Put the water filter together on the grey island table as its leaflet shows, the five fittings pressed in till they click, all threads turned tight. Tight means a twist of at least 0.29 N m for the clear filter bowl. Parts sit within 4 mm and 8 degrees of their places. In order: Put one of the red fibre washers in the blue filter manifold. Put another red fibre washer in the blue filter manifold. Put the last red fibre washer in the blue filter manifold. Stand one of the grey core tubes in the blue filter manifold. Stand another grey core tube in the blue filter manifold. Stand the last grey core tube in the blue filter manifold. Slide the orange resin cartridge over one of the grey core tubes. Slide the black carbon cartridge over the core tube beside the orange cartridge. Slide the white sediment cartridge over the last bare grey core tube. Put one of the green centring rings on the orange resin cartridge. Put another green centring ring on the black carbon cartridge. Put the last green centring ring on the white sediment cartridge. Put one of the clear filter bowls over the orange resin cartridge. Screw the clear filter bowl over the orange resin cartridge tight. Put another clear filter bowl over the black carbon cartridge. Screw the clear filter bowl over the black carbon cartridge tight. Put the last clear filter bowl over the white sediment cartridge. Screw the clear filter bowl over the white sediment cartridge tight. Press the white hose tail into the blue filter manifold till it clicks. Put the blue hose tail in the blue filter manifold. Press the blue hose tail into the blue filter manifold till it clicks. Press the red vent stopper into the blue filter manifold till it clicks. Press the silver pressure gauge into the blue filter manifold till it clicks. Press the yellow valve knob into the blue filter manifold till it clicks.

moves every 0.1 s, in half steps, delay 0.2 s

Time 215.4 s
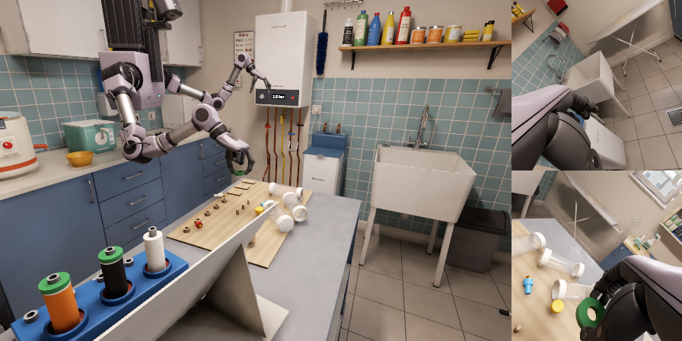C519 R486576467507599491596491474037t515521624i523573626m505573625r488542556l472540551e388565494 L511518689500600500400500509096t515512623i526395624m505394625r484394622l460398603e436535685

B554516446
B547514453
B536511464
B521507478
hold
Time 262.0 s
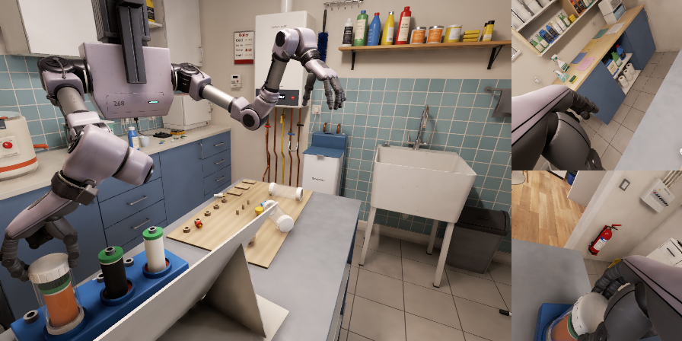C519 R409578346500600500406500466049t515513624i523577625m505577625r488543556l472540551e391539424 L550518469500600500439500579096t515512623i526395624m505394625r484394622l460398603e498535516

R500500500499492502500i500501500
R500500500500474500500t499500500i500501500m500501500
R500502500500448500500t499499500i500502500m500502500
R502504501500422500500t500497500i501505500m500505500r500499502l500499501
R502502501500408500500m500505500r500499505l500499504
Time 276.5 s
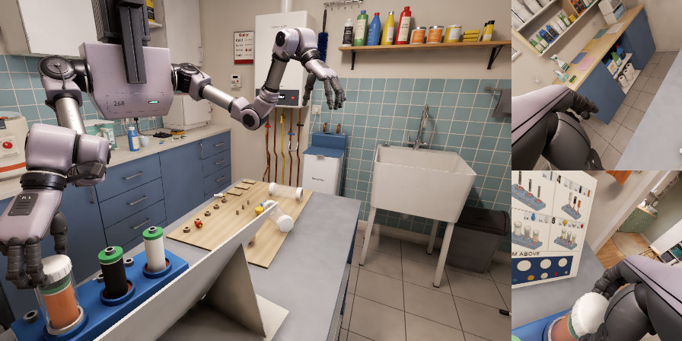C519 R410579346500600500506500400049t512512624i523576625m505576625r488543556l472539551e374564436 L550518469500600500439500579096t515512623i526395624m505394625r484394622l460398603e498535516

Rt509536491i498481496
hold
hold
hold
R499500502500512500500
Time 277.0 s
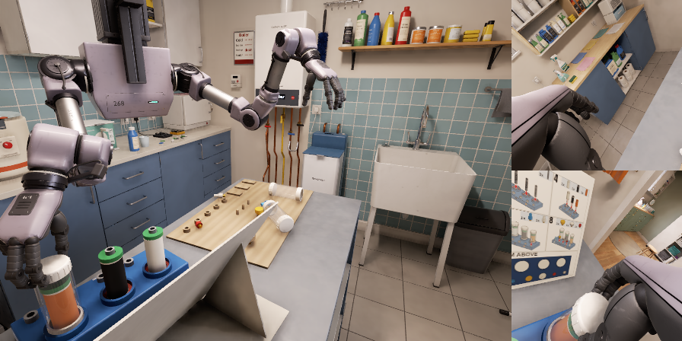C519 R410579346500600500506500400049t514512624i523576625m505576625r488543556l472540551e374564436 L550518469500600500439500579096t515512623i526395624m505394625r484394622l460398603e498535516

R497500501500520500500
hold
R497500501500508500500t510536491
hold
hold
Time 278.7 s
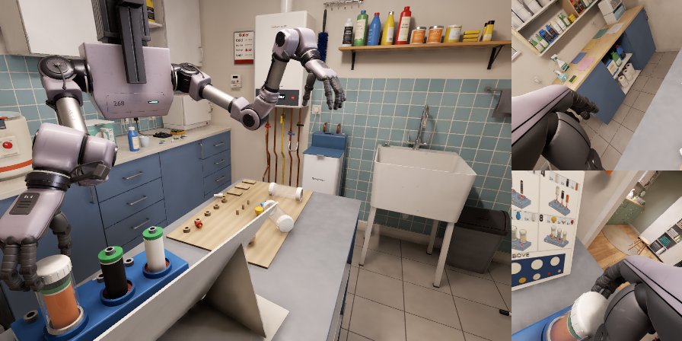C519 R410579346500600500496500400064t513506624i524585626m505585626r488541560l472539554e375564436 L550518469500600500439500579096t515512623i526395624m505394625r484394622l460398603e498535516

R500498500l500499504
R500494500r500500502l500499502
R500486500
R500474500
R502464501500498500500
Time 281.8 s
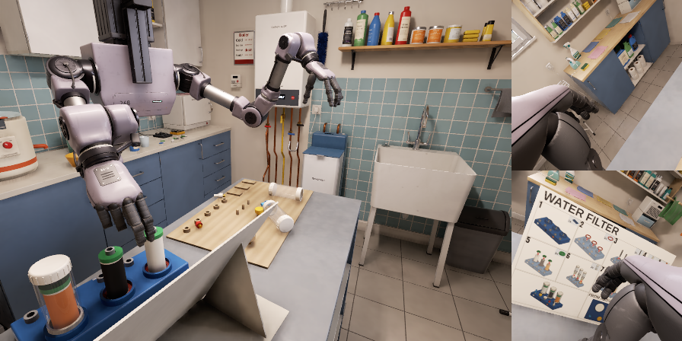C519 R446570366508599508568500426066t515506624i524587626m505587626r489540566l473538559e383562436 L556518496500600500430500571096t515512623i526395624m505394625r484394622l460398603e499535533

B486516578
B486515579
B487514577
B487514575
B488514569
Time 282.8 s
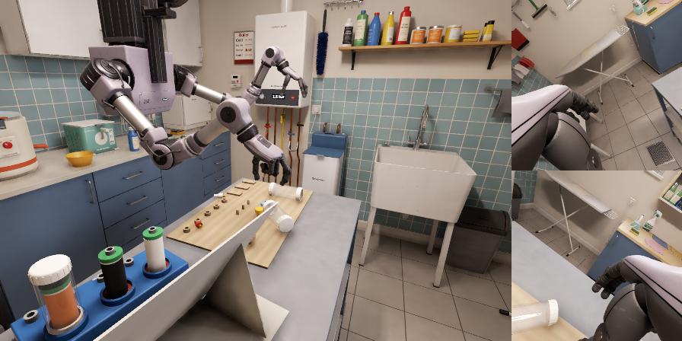C519 R512570438503599511595500469066t515506624i524587626m505587626r489540566l473538559e425562470 L546518606500600500404500528096t515512623i526395624m505394625r484394622l460398603e478535611

hold
hold
hold
hold
hold
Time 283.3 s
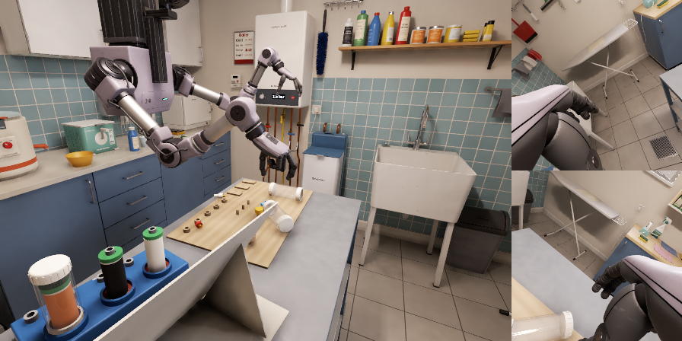C519 R516570446503599511596500473066t515506624i524587626m505587626r489540566l473538559e428562475 L543518614500600500403500524096t515512623i526395624m505394625r484394622l460398603e473535619

R501500503500496500500
R503500508503490499500
R505500513504480500500
R508500517504472500500
R510500522505466498500
R511508525507462499500
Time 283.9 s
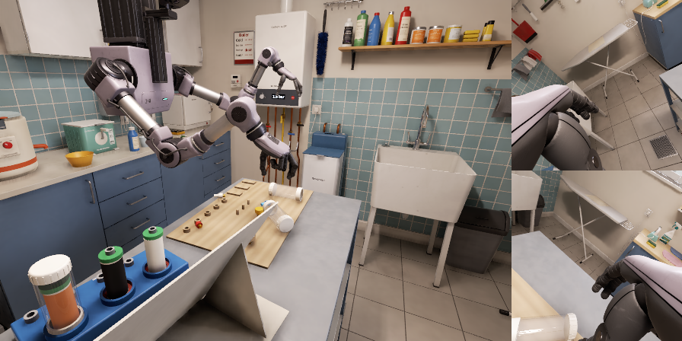C519 R517570448502599513599500483066t515506624i524587626m505587626r489540566l473538559e428561474 L543518614500600500403500524096t515512623i526395624m505394625r484394622l460398603e473535619

R510528527506462501500
R512550526506462501500
R512578527508462502500
R511598525508464502500
R509602519506472501500
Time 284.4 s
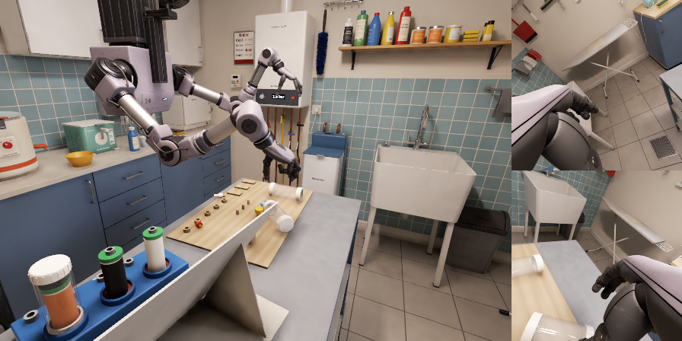C519 R520577455496598518599501517066t515506624i524587626m505587626r489540566l473538559e430559471 L543518614500600500403500524096t515512623i526395624m505394625r484394622l460398603e473535619

R506596516504478500500
R503572508
R501544503501496498500
R500522500
hold
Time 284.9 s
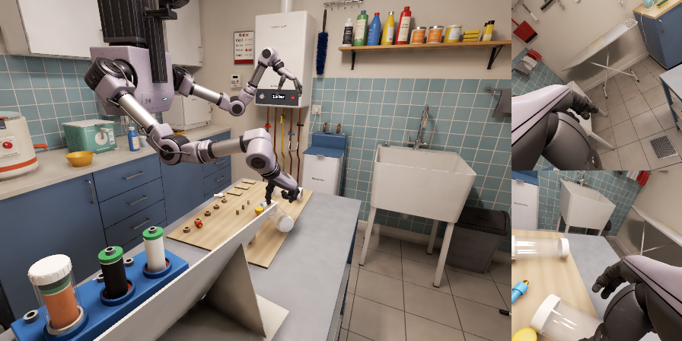C519 R521600459491597521593500536066t515506624i524587626m505587626r489540566l473538559e430558470 L543518614500600500403500524096t515512623i526395624m505394625r484394622l460398603e473535619

hold
hold
R500508500
R499518497
R499532497
R500540496498500499500
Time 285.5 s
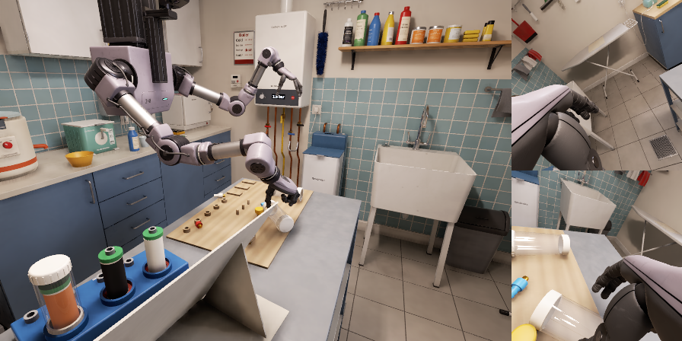C519 R521602459492597521593500537066t515506624i524587626m505587626r489540566l473538559e430558470 L543518614500600500403500524096t515512623i526395624m505394625r484394622l460398603e473535619

R499540497
R499532497t500503500i500499500m500498500
R500522500t500506500i500496500m500495500
R500514500
Rt500505500i500495500m500495500
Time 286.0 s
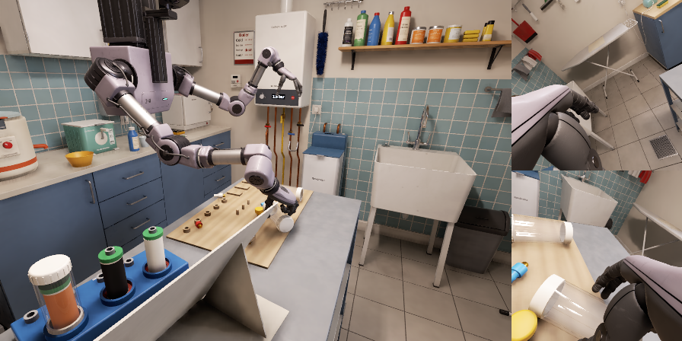C519 R521612458492597521593500537064t515508624i524586626m505586626r489540566l473538559e430558470 L543518614500600500403500524096t515512623i526395624m505394625r484394622l460398603e473535619

R500502500t500499500i500495500m500495500
Ri500495500m500495500
Ri500495500m500500499
Rt500501500i500499500m500499500
Rt501514499i500496499m500494498r500500499l500500499
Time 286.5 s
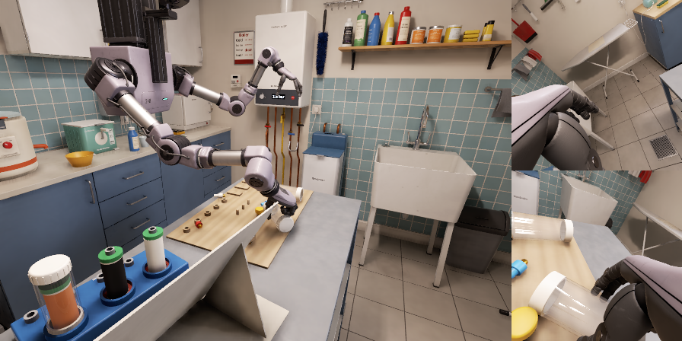C519 R521613458492598521593500537055t515509624i523580626m505579626r489540566l473538559e430558470 L543518614500600500403500524096t515512623i526395624m505394625r484394622l460398603e473535619

Rt502526496i499490498m500488497r500500497l500500497
Rt502534493i499484497m500484495
R500492500m500485496r500500497
R500480500t502533493i499483497m500483496r500500497l500500498
R501456498498500499500l500500498
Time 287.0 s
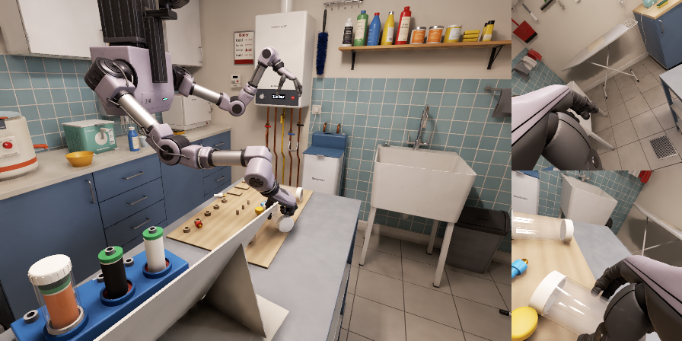C519 R521613458492598521593500537051t514512624i523579625m505578625r489540564l473538557e430558470 L543518614500600500403500524096t515512623i526395624m505394625r484394622l460398603e473535619

R500428496494498499500t504533493r500500497l500500498
R496406494488494497500r500500497l500501498
R493394490482488492500
R492388485475484488500r500501497l500501498
R491386482471482487500
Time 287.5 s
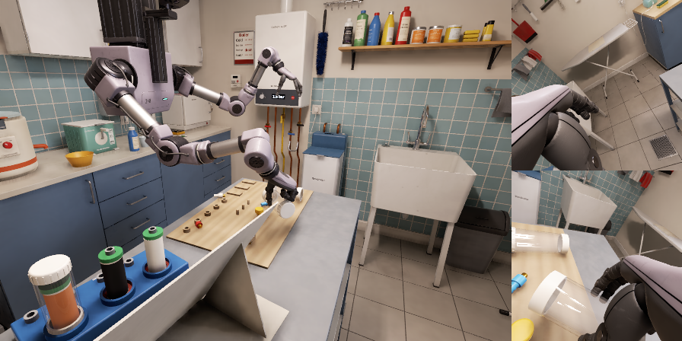C519 R521596457494599514592500539051t514512624i523578625m505578625r489540559l473538554e429559470 L543518614500600500403500524096t515512623i526395624m505394625r484394622l460398603e473535619

R489386482471482487500
R487384481470480484500r500501499l500501499
R487394481471480482500
R487408481471480482500
R487434481471482482500
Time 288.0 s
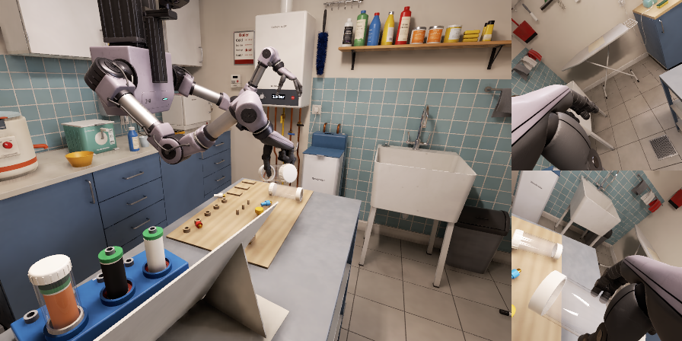C519 R518567451508599488584500554051t514512624i523578625m505578625r488542556l472539552e431557471 L543518614500600500403500524096t515512623i526395624m505394625r484394622l460398603e473535619

R486460478472482480500
R485484480474482479500
R487496481478484481500
R491500487483486485500
R493502490488490488500
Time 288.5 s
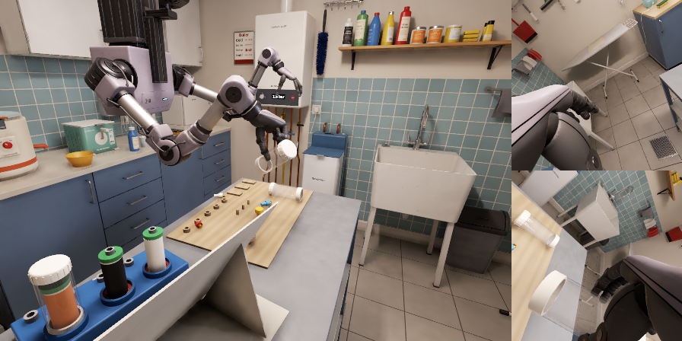C519 R515554445529590467575500567051t514512624i523578625m505578625r488542556l472540551e430558470 L543518614500600500403500524096t515512623i526395624m505394625r484394622l460398603e473535619

R496500494493494492500
hold
hold
R500500500
hold
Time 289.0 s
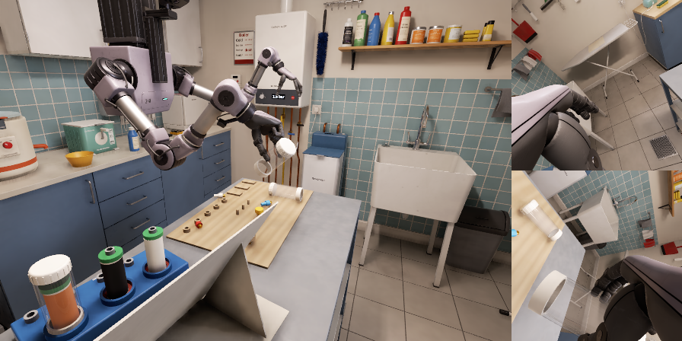C519 R514554443538585462570500571051t514512624i523578625m505578625r488542556l472540551e426562469 L543518614500600500403500524096t515512623i526395624m505394625r484394622l460398603e473535619

B498497496
R500500500t505534492r500501500l500501499 B493491484
B486481467
B479472450
B474466439
B470462432
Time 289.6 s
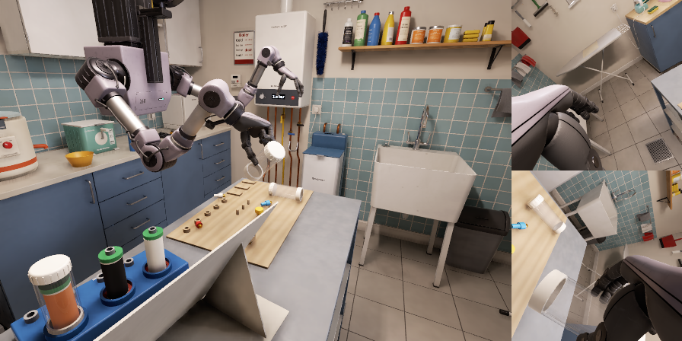C519 R503554431535585460574500567051t516512624i523578625m505578625r488543556l472541551e419562464 L542518600500600500405500530096t515512623i526395624m505394625r484394622l460398603e473535612

Rt502533492 B470462432
B472464436
B475469443
B481476457
B488485473
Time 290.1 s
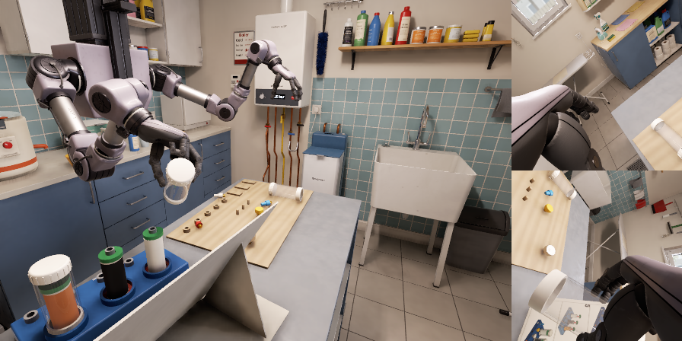C519 R451554389525585453588500547051t516512624i523578625m505578625r488543556l472541551e378562441 L529518544500600500414500552096t515512623i526395624m505394625r484394622l460398603e465535572

hold
hold
hold
hold
Rt501533492
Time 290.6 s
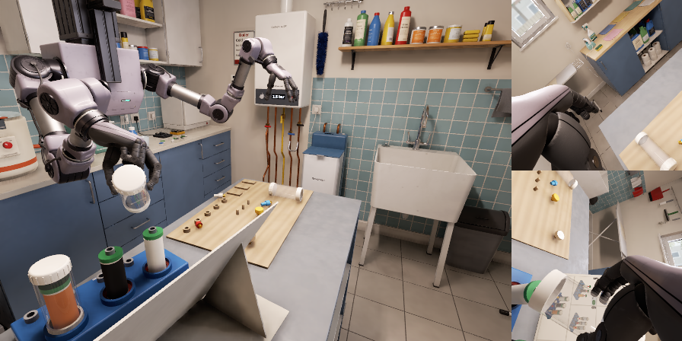C519 R435554381522585451591500541051t516512624i523578625m505578625r488543556l472541551e361562436 L524518530500600500418500557096t515512623i526395624m505394625r484394622l460398603e460535559

hold
hold
R498500499496498498500
R495500497493496497500
R490502493487492494500
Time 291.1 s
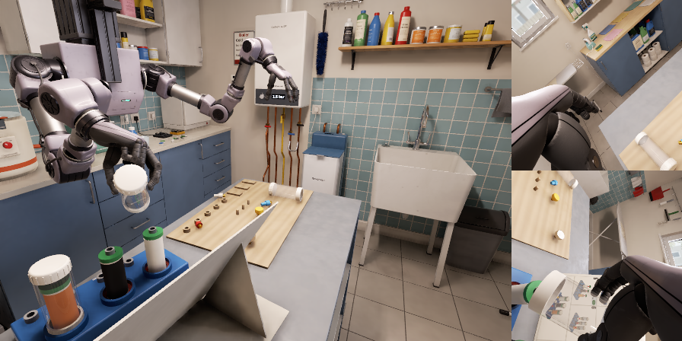C519 R435554380522585451591500541051t514512624i523578625m505578625r488543556l472541551e362562436 L524518530500600500418500557096t515512623i526395624m505394625r484394622l460398603e460535559

R487500490481488489500
R482502487477486487500
R480504486474484486500
R480504486473482483500
R478504485474482481500
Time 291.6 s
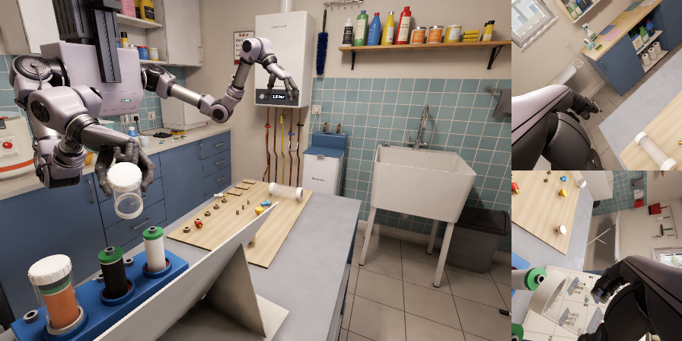C519 R432554378533574442587500550051t514512624i523578625m505578625r488543556l472541551e355566436 L524518530500600500418500557096t515512623i526395624m505394625r484394622l460398603e460535559

R479504484475484482500
R481504484475484482500
R481504484474482479500
R479504484474482479500
R479506484477482478500
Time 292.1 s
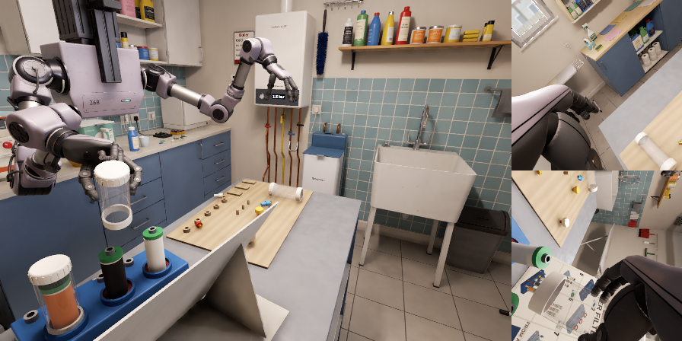C519 R428554374554551433578500563051t514512624i523578625m505578625r488543556l472541551e336572432 L524518530500600500418500557096t515512623i526395624m505394625r484394622l460398603e460535559

R481510484479482479500
R481520484482486481500
R486528487485488484500
R491536491490492489500
R495536496494496493500
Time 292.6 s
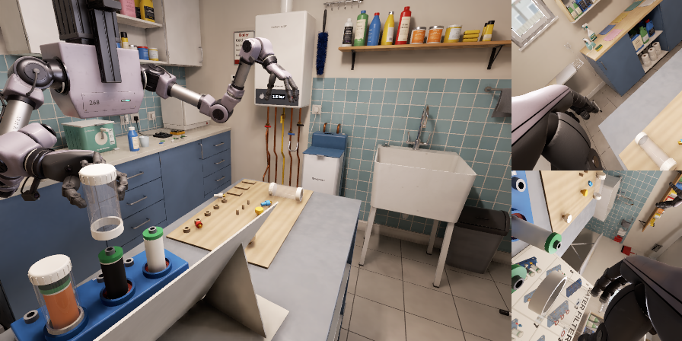C519 R424557370570528434568500573051t514512624i523578625m505578625r488543556l472541551e314570427 L524518530500600500418500557096t515512623i526395624m505394625r484394622l460398603e460535559

R498528499t504533493m500483495
R498518499
R501508498
hold
hold
